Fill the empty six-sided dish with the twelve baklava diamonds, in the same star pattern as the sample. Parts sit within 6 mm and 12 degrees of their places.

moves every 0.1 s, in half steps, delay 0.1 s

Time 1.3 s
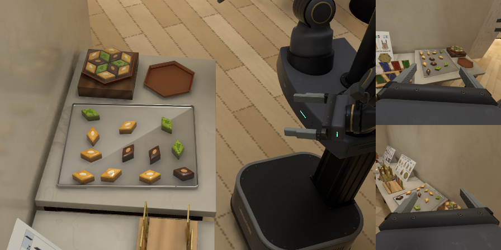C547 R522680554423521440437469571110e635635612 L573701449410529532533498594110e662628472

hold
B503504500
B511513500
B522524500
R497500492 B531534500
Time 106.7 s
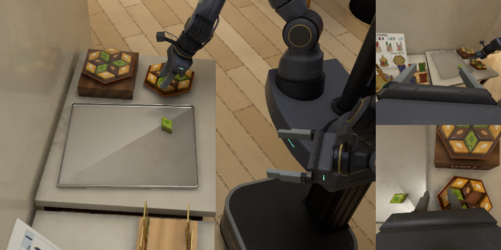C547 R493759534455589497493500600045e551654588 L559701418410529532533498595110e648629441

R509498420500540502500
R511498421500540500500
R511500423500538500500
R511502423500538500500
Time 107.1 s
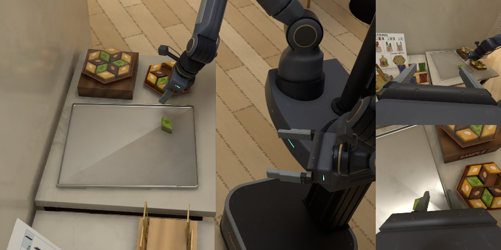C547 R495759517456589510522500598045e538659574 L559701418410529532533498595110e648629441

R511506431500536500500
R510508443500530500500
R506510464500520500500
R503510480498514500500
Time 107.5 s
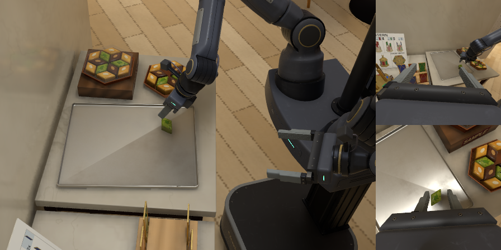C547 R497760503459589521544500590045e530664558 L559701418410529532533498595110e648629441

R503508492
hold
hold
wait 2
R502510502
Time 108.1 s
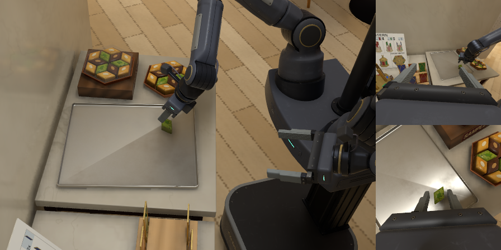C547 R497762502460589522548500588045e529666554 L559701418410529532533498595110e648629441

R502522500500500500497
R502528500e486524493
R500526500
R500522502
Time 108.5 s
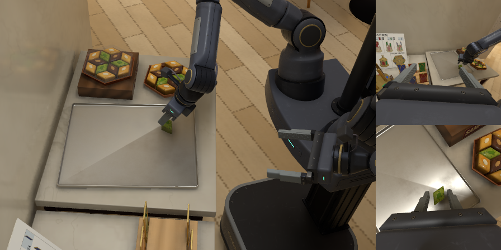C547 R497765502461589522548500588045e527669553 L559701418410529532533498595110e648629441

R500514502500500502497
hold
R502500500500500500497
hold
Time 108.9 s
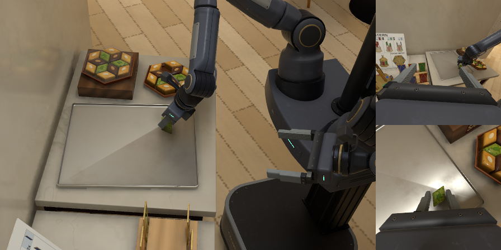C547 R497769502460589522548500588039e526671552 L559701418410529532533498595110e648629441

R502498502500500500497
hold
R502498500500500500497
hold
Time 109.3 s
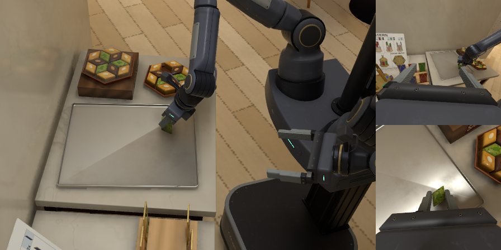C547 R497769502460589522548500588033e526671552 L559701418410529532533498595110e648629441

hold
hold
R502498502500500500497
R502498502500500500496
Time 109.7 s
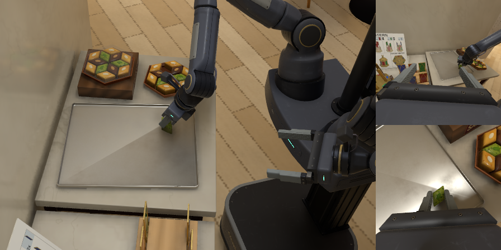C547 R497769502460589522548500588030e526671552 L559701418410529532533498595110e648629441

R502498502500500500508
hold
R500498500500500500508
hold
R502500500
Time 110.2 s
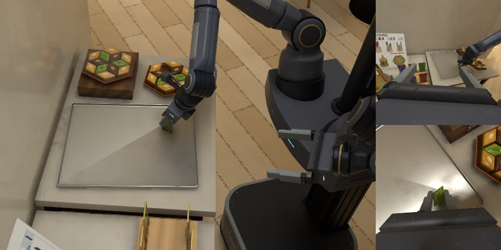C547 R497769502460589522548500588028e526671552 L559701418410529532533498595110e648629441

hold
hold
hold
R502480502
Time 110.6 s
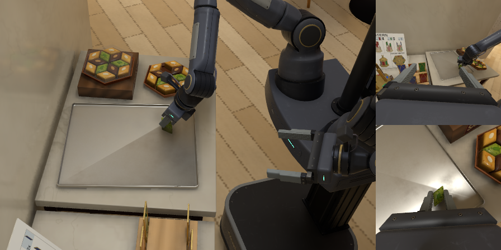C547 R497769502461589522548500588027e526671552 L559701418410529532533498595110e648629441

R501462508
R500448530500502502500
R498448560500506500500
R498462588500508500500
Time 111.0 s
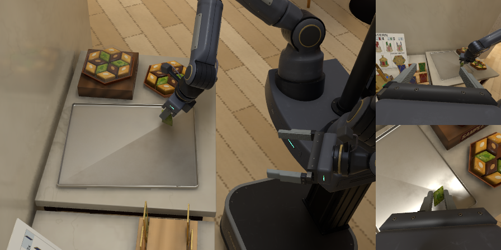C547 R497761506460589522549500587027e529667555 L559701418410529532533498594110e648629441

R499480606500508500500e537468577
R496492614500508500500e539474577
R496498614500510500500e543476571
R498500614500510500500e548478563
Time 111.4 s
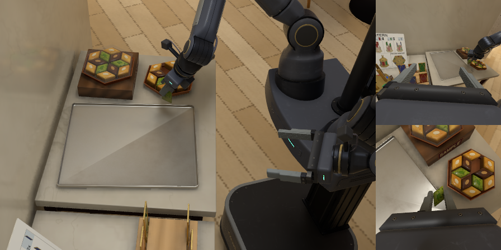C547 R496757527462589524554500584027e537659571 L559701418410529532533498594110e648628441

R498498612500510500500
R496498612500508500500
R497500608502508500500
R497502596502508500500
